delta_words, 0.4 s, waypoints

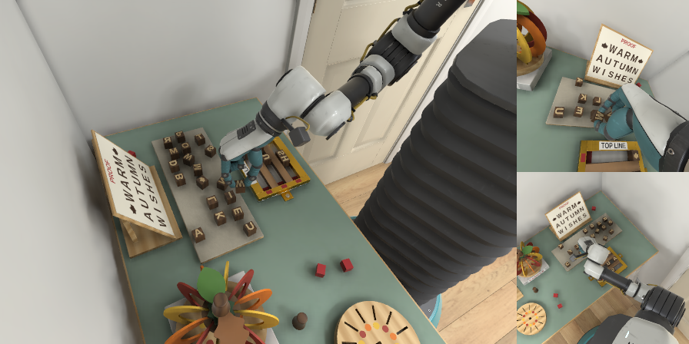R 0 521 393, 2 98 -18, -99 0 -13, 7, tips 15 31 124, 16 60 125, 6 45 63, -10 42 56, -22 42 51. Base. Camera 597, 6 78 63, 100 -8 0

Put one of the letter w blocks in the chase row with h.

R right 39 down 1 away 84 tipaway 1 cw 34 close 7t501511497i502488496m500500500r500500500l501499500 B500500500
